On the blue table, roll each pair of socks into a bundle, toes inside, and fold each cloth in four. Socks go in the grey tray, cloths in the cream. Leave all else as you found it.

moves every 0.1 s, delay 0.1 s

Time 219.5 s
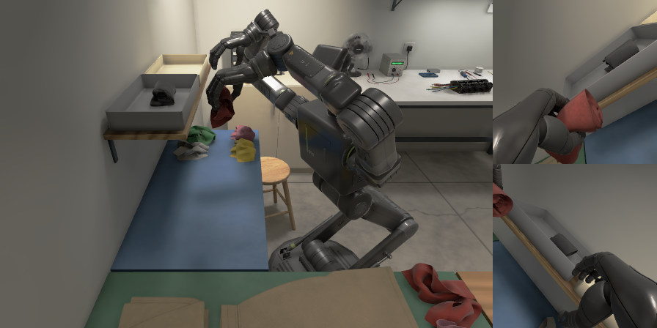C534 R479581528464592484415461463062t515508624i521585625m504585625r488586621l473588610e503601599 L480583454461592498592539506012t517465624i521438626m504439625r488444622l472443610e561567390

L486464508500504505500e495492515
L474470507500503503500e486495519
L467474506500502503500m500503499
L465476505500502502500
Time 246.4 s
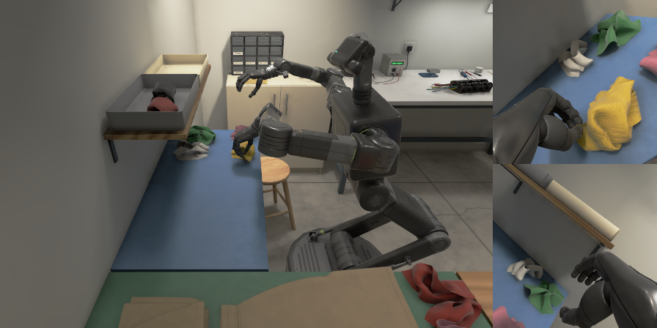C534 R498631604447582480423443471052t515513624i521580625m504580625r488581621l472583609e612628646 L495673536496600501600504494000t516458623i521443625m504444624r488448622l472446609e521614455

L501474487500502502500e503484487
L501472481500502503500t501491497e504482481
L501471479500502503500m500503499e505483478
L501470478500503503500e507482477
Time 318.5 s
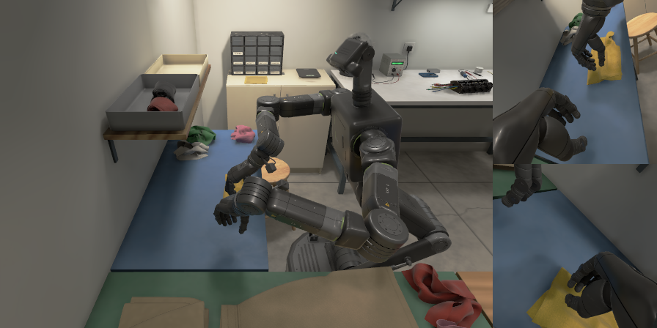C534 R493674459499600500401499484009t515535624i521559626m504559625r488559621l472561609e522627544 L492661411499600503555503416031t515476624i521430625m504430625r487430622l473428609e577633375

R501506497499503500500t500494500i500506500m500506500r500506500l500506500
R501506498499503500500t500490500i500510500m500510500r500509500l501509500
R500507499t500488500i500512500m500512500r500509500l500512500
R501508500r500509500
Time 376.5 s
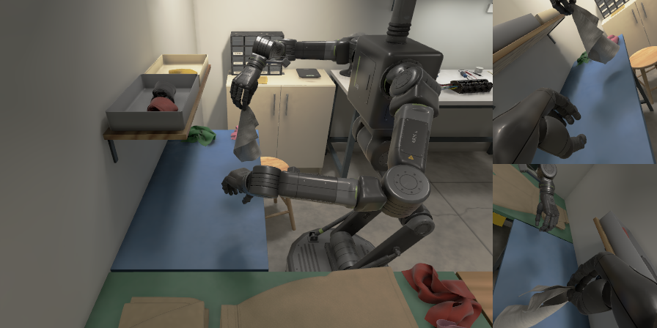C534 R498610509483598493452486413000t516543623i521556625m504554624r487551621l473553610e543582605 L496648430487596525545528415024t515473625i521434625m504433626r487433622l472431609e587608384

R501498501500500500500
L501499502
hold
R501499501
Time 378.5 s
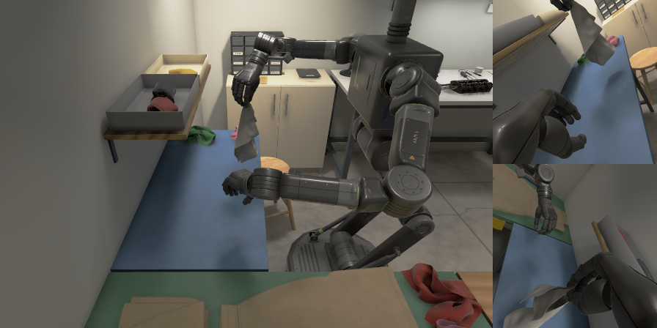C534 R499606507484598492451485414000t516543623i521556625m504554624r487551621l473553610e542581604 L496648429486596526544529415024t515473625i521434625m504433626r487433622l472431609e587608384

hold
hold
hold
hold
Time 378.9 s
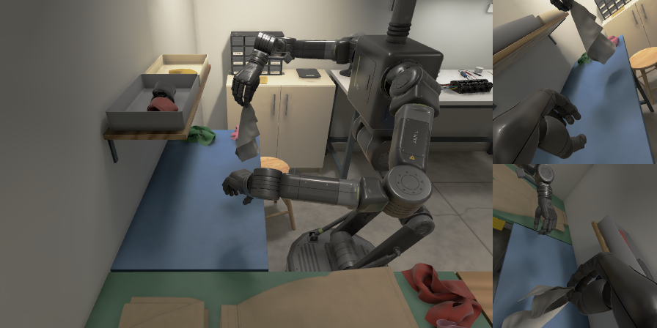C534 R499606507484598492451485414000t516543623i521556625m504554624r487551621l473553610e542581604 L496648429486596526544529415024t515473625i521434626m504433626r487433622l472431609e587608384

hold
hold
hold
hold
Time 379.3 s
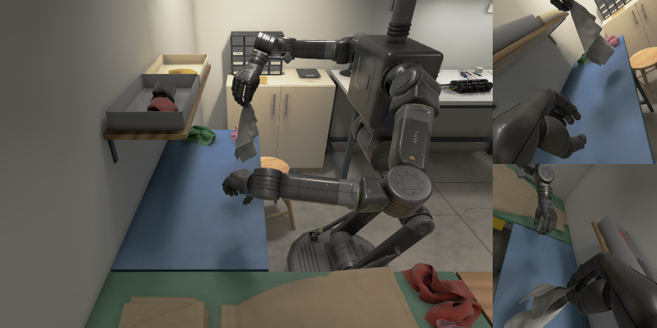C534 R499606507484598492451485414000t516543623i521556625m504554624r487551621l473553610e542581604 L496648429486596526544529415024t515473625i521434625m504433626r487433622l472431609e587608384

hold
hold
hold
hold
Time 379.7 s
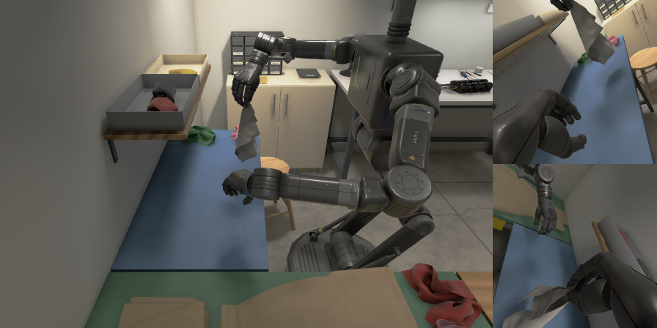C534 R499606507484598492451485414000t516543623i521556625m504554624r487551621l473553610e542581604 L496648429486596526544529415024t515473625i521434625m504433626r487433622l472431609e587608384

hold
hold
hold
hold
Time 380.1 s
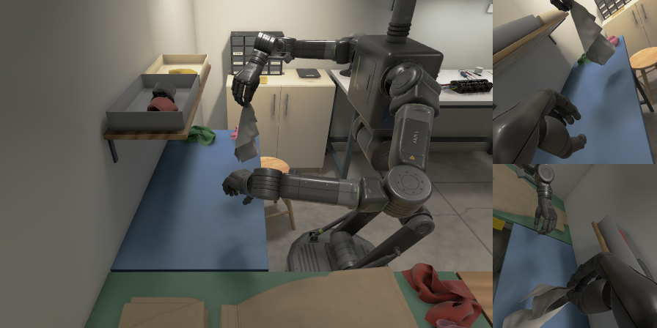C534 R499606507484598492451485414000t516543623i521556625m504554624r487551621l473553610e542581604 L496648429486596526544529415024t515473625i521434625m504433626r487433622l472431609e587608384

hold
hold
hold
hold
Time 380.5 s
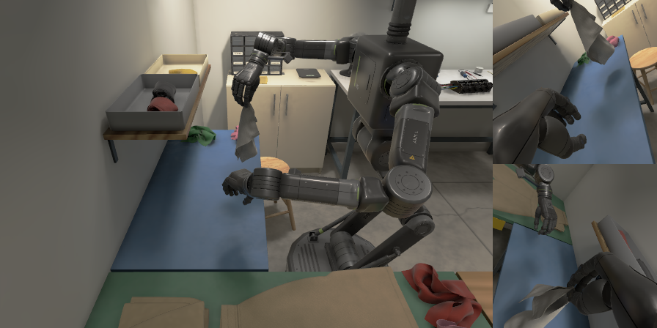C534 R499606507484598492451485414000t516543623i521556625m504554624r487551621l473553610e542581604 L496648429486596526544529415024t515473625i521434625m504433626r487433622l472431609e587608384

hold
hold
hold
hold
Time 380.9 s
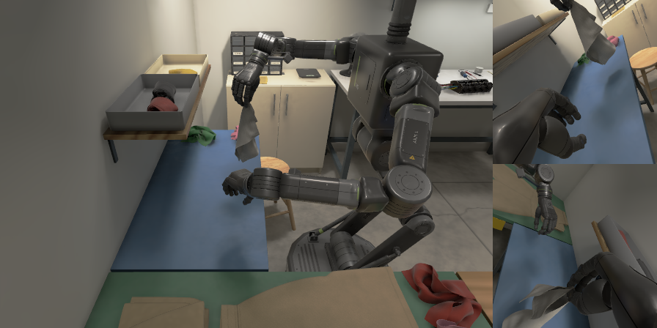C534 R499606507484598492451485414000t516543623i521556625m504554624r487551621l473553610e542581604 L496648429486596526544529415024t515473625i521434625m504433626r487433622l472431609e587608384

hold
hold
hold
hold
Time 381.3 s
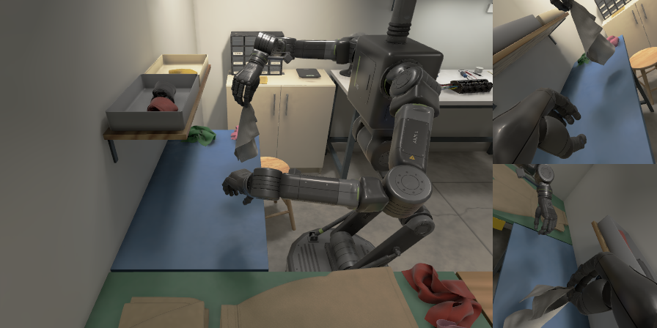C534 R499606507484598492451485414000t516543623i521556625m504554624r487551621l473553610e542581604 L496648429486596526544529415024t515473625i521434625m504433626r487433622l472431609e587608384

hold
hold
hold
hold
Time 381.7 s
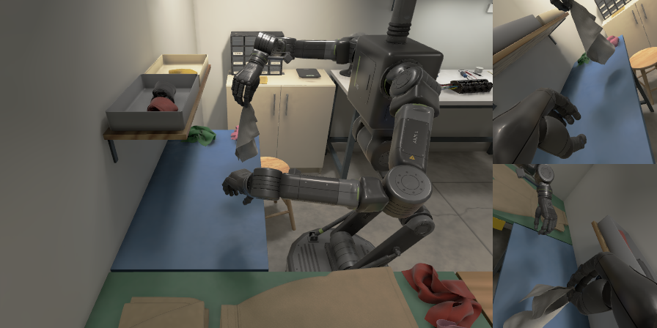C534 R499606507484598492451485414000t516543623i521556625m504554624r487551621l473553610e542581604 L496648429486596526544529415024t515473625i521434625m504433626r487433622l472431609e587608384

hold
hold
hold
hold
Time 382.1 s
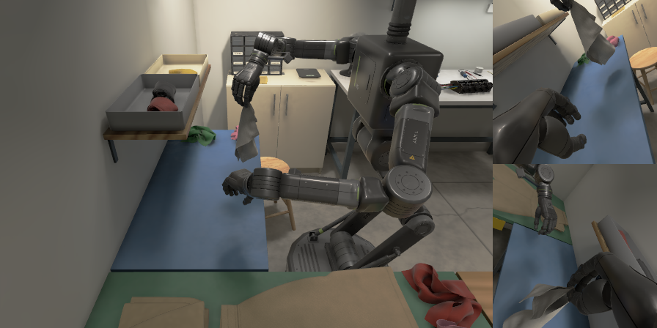C534 R499606507484598492451485414000t516543623i521556625m504554624r487551621l473553610e542581604 L496648429486596526544529415024t515473625i521434625m504433626r487433622l472431609e587608384

hold
hold
hold
hold
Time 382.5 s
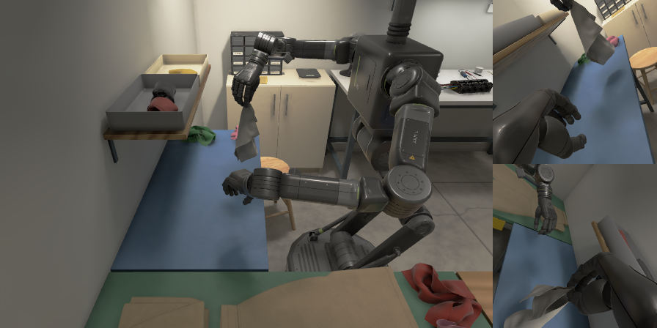C534 R499606507484598492451485414000t516543623i521556625m504554624r487551621l473553610e542581604 L496648429486596526544529415024t515473625i521434625m504433626r487433622l472431609e587608384

hold
hold
hold
hold
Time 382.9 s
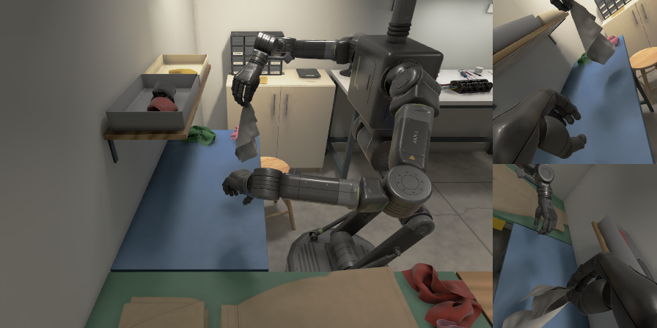C534 R499606507484598492451485414000t516543623i521556625m504554624r487551621l473553610e542581604 L496648429486596526544529415024t515473625i521434625m504433626r487433622l472431609e587608384

hold
R500499500499504500500 L501497506504495498500
R498499498499508500500 L502495511507490496500
R498499497499510500500 L503494513508488495500
R498498497499511500500 L503493512509487495500
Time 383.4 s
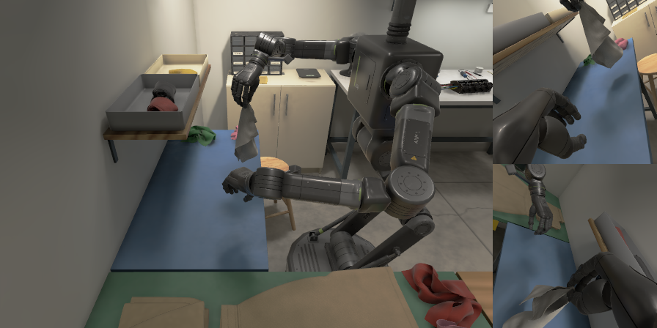C534 R498606506484598493445485418000t516543623i521556625m504554624r487551621l473553610e542581603 L497647432488594531554533422024t515473625i521434625m504433626r487433622l472431609e588609383

R498498498499510500500 L503494512509488496500
R498499498499510500500 L503494513508488496500l500499500
R498499498499510500500 L502494513508488495500
R498499498499510499500 L502494513509487495500
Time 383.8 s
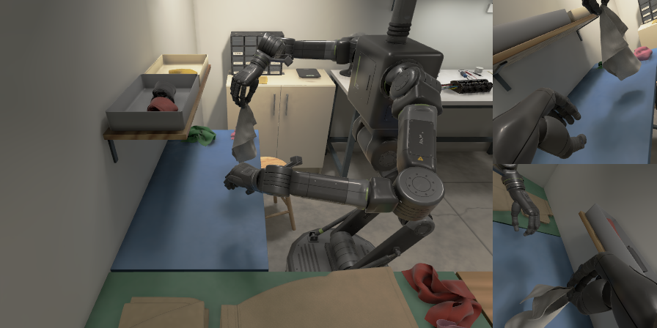C534 R497606504483598494433484428000t516543623i521556625m504554624r487551621l473553610e541580600 L497645437487590541569538438024t515473625i521434625m504433626r487433622l472431609e593608382

R498499498499510499500 L503493512509488496500
R498499497500510500500 L504494513509488495500
R498499497500510500500 L503494513509488495500
R498499498499510500500 L503495513508488495500
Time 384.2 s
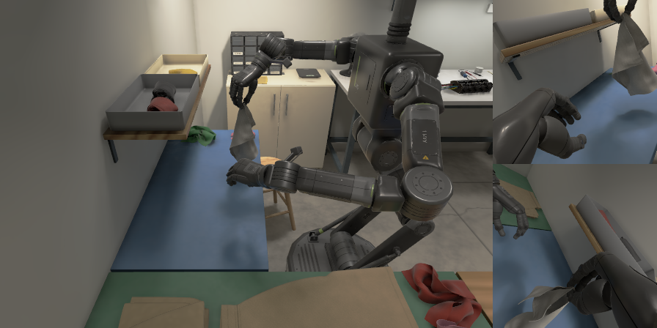C534 R496606503483598496423484439000t516543623i521556625m504554624r487551621l473553610e539580597 L498643443486585550582539458025t515473625i521434625m504433626r487433622l472431609e596607380

R498499498499510500500 L502494513508488495500
R498499498499510500500 L503494513508487495500t500501500i500499500r500499500
R498499498499510500500 L503494513508487495500
R497499498499510500500e496495489 L503494513509488496500
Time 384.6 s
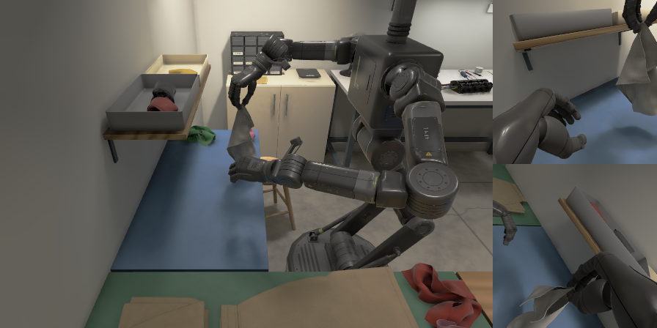C534 R494606502483598497414483452000t516543623i521556625m504554624r487551621l473553610e537580592 L499641448482580557591536478025t515473625i521433625m504433626r487433622l472431609e597603378

R498498497499510500500 L504494514509488496500
R498498498500510500500 L504494514509488495500e505512504
R498499498500510499500 L503494514509488495500e506521508
R497499498499510499500 L502494513509487495500
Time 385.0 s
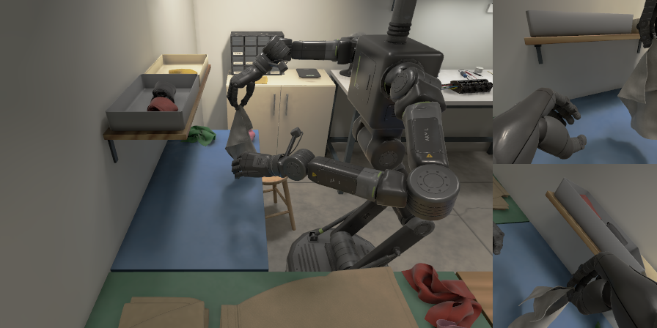C534 R493606500483599499408484465000t516543623i521556625m504554624r487551621l473553610e535578588 L500638454476573564595532499026t514474625i521433626m504433626r487432622l472431609e599604379

R498499497499509500500 L503494512509487495500
R498499498499510500500 L503494512509487495500m500499500
R498499498499510500500 L503494513509487495500
R498499498499510500500 L503494513508488495500
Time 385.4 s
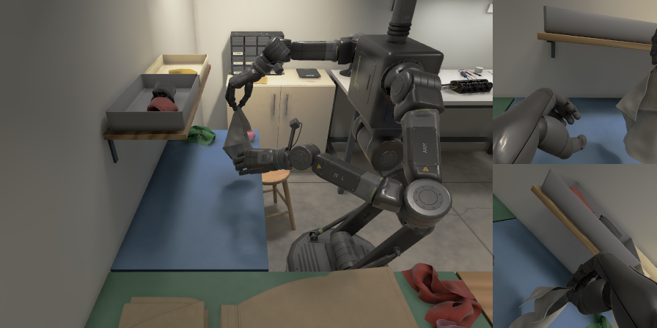C534 R491606499484599500403484480000t516543623i521556625m504554624r487551621l473553610e534578582 L500636459469566568595523521026t514474625i521433626m504433626r487432622l472431609e602618385

R498498497499510500500 L503494514508488495500
R498499497499510500500 L503495514509488495500
R498499497499510500500 L503494514509487496500
R498499498499510500500 L504494514508487496500
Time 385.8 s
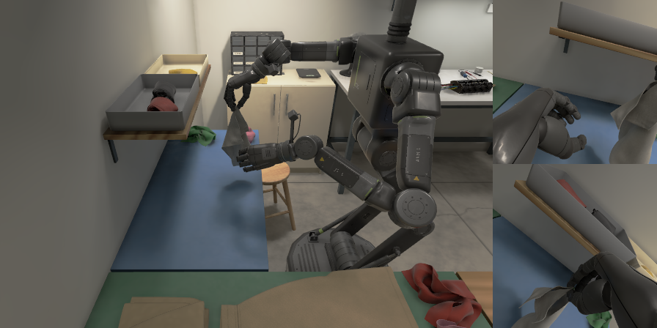C534 R490606497484599500401484495000t516543623i521556625m504554624r487551621l473553610e533578577 L501634464461560570590512541026t514474625i521433626m504432626r487432622l472431609e603631395

R498499498500510500500 L504494514508488495500
R498499498500509499500 L503495513508489495500
R499499499499506500500 L502496508505493497500
hold
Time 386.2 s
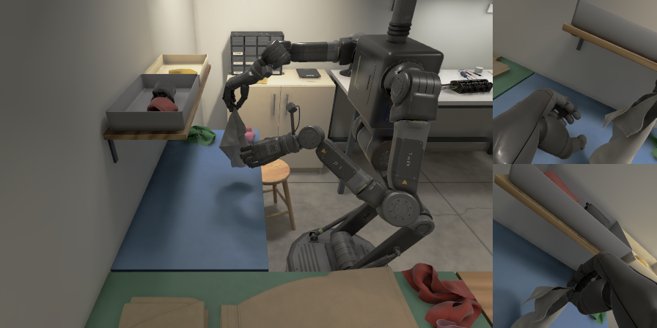C534 R489606496485599502401485508000t516543623i521556625m504554624r487551621l473553610e532577571 L502632470452554569582500557026t514474625i521433626m504432626r487432622l472431609e603642409

R501499501500500500500
hold
hold
hold
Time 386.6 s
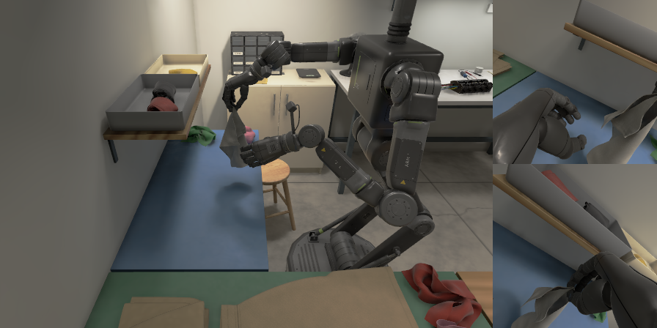C534 R489606496485599502402485509000t516543623i521556625m504554624r487551621l473553610e532577570 L502631470452554569582499558026t514474625i521433626m504432626r487432622l472431609e602643410

hold
R502499502 L501498502
R502499503 L501498503
hold
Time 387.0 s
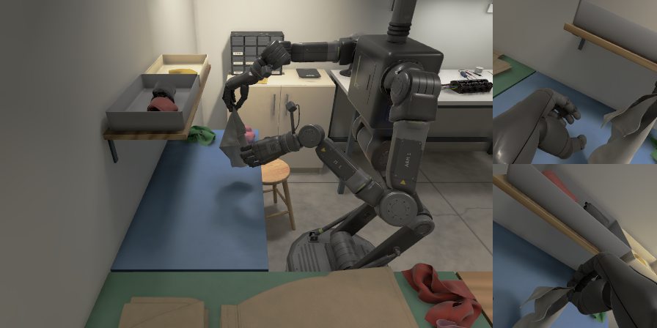C534 R489606496485599502402485509000t516543623i521556625m504554624r487551621l473553610e532577570 L502631470452554569582499557026t514474625i521433626m504432626r487432622l472431609e602643410

hold
hold
hold
hold
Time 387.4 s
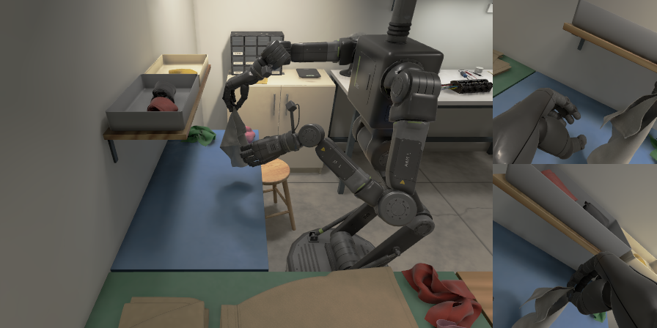C534 R489606496485599502402485509000t516543623i521556625m504554624r487551621l473553610e532577570 L502631470452554569582499557026t514474625i521433626m504432626r487432622l472431609e602643411

hold
hold
hold
hold
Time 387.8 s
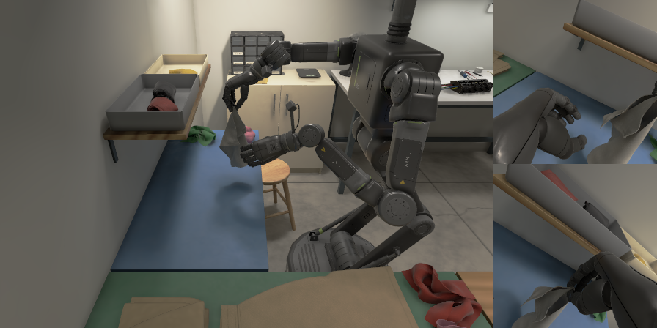C534 R489606496485599502402485509000t516543623i521556625m504554624r487551621l473553610e532577570 L502631470452554569582499557026t514474625i521433626m504432626r487432622l472431609e602643410

hold
hold
hold
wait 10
L501500506500496500500m500501500
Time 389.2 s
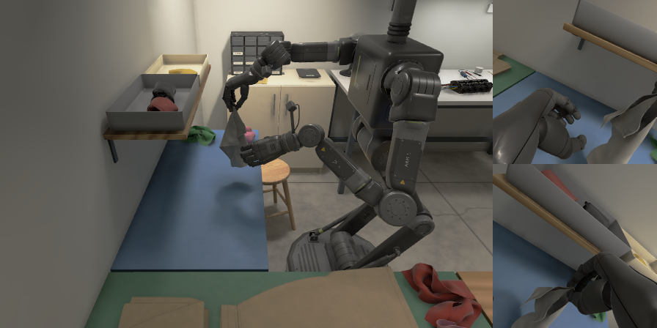C534 R489606496485599502402485509000t516543623i521556625m504554624r487551621l473553610e532577570 L502631470452554569582499557026t514474625i521433626m504432626r487432622l472431609e602643410

L500501511500492500500t501499500i500501500r500501500l500501500
L500501513500490500500e496514527
L500500513500490500500m500501500r500502500e495512527
L499500512500490500500t500499500i500501500m500501500e496511529
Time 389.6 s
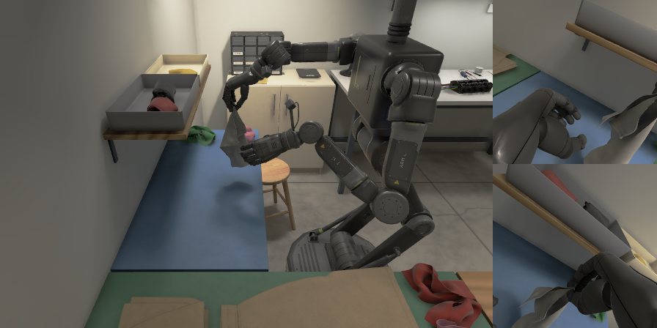C534 R489606496485599502402485509000t516543623i521556625m504554624r487551621l473553610e532577571 L501632473446554564576499565025t515473625i521433626m504433626r487433622l472431609e601647418

L499501512499490501500r500502500l501501500e497510530
L500501512499490501500t500495499i500503499m500502499r500501500e497509530
L499500512500490500500t500499500i500501500m500501500l500501500e496507528
L495499510i500501500m500501500e493503521
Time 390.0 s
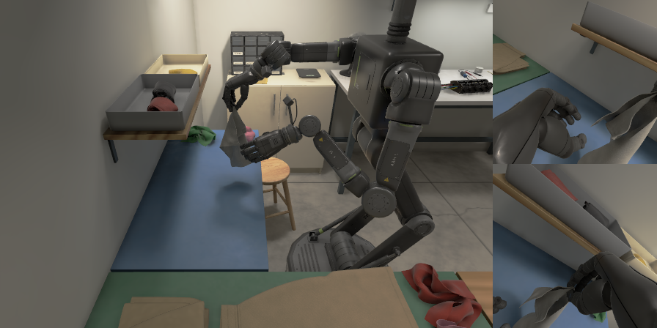C534 R489606496485599502402485509000t516543623i521556625m504554624r487551621l473553610e532578570 L500633478437554555566500576022t515472624i521435625m504434626r487435622l473432609e600652431

L491499508500498500500e490500511
L489498506
L489498506
L490498506e488497502
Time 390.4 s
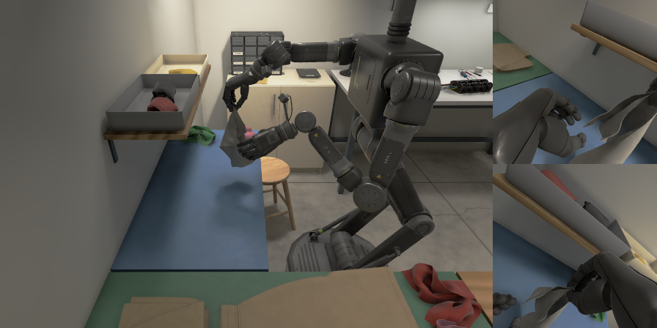C534 R489606496485599502402485509000t516543623i521556625m504554624r487551621l473553610e532577570 L497633481434554551561500579021t515471624i521435625m504435625r487435622l472432609e596652437

L490498506e486496498
L489498506e485495497
L490498506e486495497
L495498504
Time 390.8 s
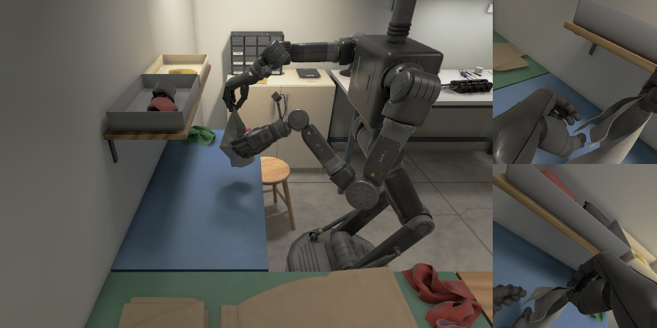C534 R489606496485599502402485509000t516543623i521556625m504554624r487551621l473553610e532578570 L491632484434554552561500579021t515471624i521435625m504435625r487435622l472432609e590651438

hold
hold
Lt500498500i500501500m500501500r500505500l500505500
Lt500493498i500503499m500502499r500506500l500506500
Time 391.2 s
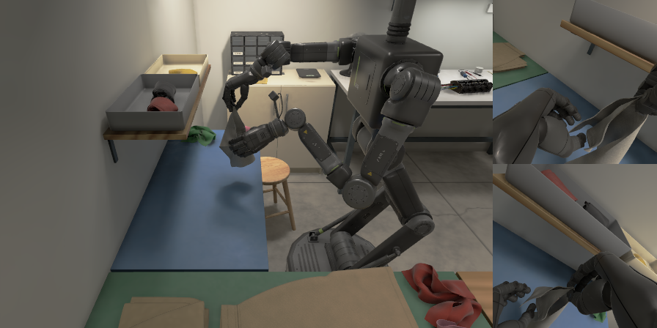C534 R489606496485599502402485509000t516543623i521556625m504554624r487551621l473553610e532577570 L490632484434554552561500579021t515471624i521435625m504435625r487435622l472432609e588650437

Lt500498500i500501500m500501500r500503500l500504500
Lt500494498i500503499m500502499r500503500l501503500
Lt500502501i500500501m500500501r500499500l501500500
Lt500498500i500501500m500501500r500502500l500502500
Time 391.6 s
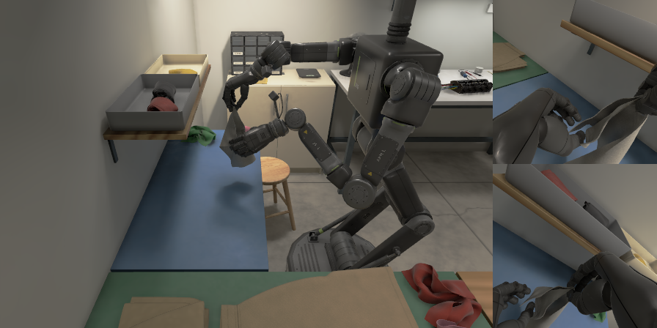C534 R489606496485599502402485509000t516543623i521556625m504554624r487551621l473553610e532577570 L490632484434554552561500579015t515467624i521437625m504437625r487440622l472438610e588650437

Lt501494498i500503499m500502499
Lt500501500i500501500m500501500r500501500l500500499
Lt500498500i500502500m500501500r500502500l500502500
Lt499504502i500499501m500501501r500499500l500499500
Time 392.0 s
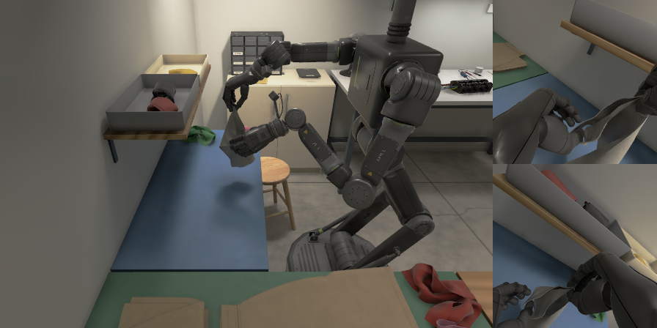C534 R489606496485599502402485509000t516543623i521556625m504554624r487551621l473553610e532577570 L490632484434554552561500579009t516463623i521440624m504438625r487441622l472440609e588650437

Lt500502501m500501500r500502500l500502500
Lt500495498i500503499m500502499r500503500l500502500
Lt500499500i500501500m500501500r500501500l500501500
Lt500495499i500503500m500502500r500502500l500502500
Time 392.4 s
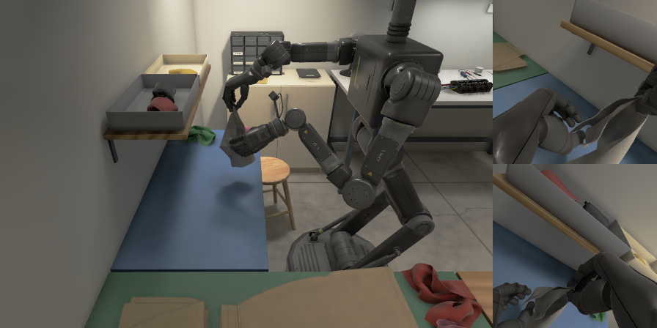C534 R489606496485599502402485509000t516543623i521556625m504554624r487551621l473553610e532577570 L490632484434554552561500579011t515465624i521440625m504439625r487443622l472441609e588650437

Lt501492498i500504499m500502499
Lt500502501i500501500m500501500r500498500l500498500
Lt500503501r500502500l500502500
Lt500499500i500501500m500501500
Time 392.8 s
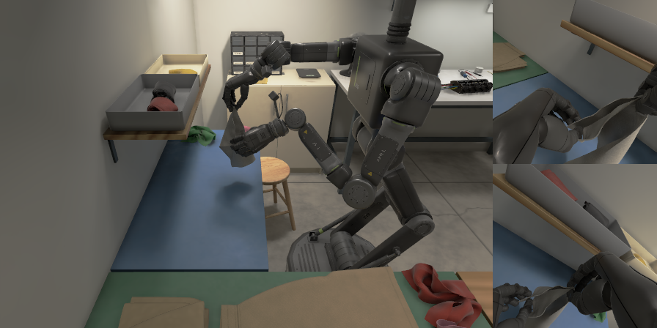C534 R489606496485599502402485509000t516543623i521556625m504554624r487551621l473553610e532577570 L490632484434554552561500579002t516459623i521443624m504441624r487444622l472442609e588650437

Lt501490497i500505498m500503499
Lt501488496i500507498m500504499r500502500
Lt499504502i500498501m500499501r500498500l500498500
Lt500499500i500501500m500499501r500501500l500501500
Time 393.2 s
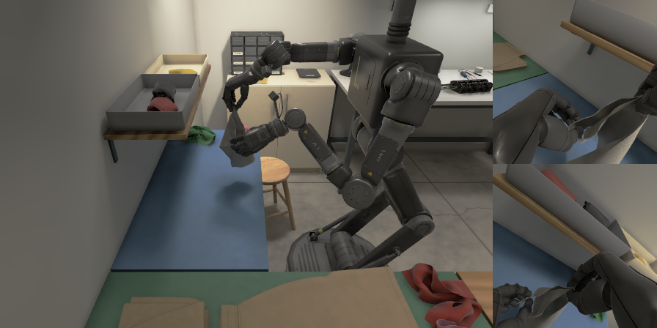C534 R489606496485599502402485509000t516543623i521556625m504554624r487551621l473553610e532577570 L490632484434554552561500579000t516459623i521444625m504443624r487446622l472444609e588650437

Lt500493498i499504499m500501500
Lt500503500i500500501m500501500r500498500l500498500
Lt500499501i500503500m500505500r500505500l501505500
Lt500499501i500505500
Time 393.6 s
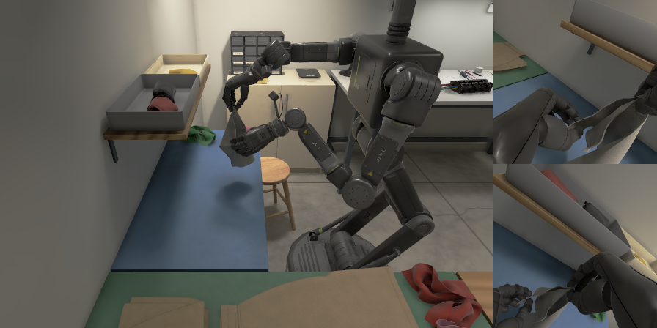C534 R489606496485599502402485509000t516543623i521556625m504554624r487551621l473553610e532577570 L490632484434554552561500579000t515459623i521444625m504443625r487447622l472445609e588650437

Li500506500m500505500
Lt500495500m500505500r500504499l500504500
Lt500494500i500508498m500505500
Lt500492499m500506500
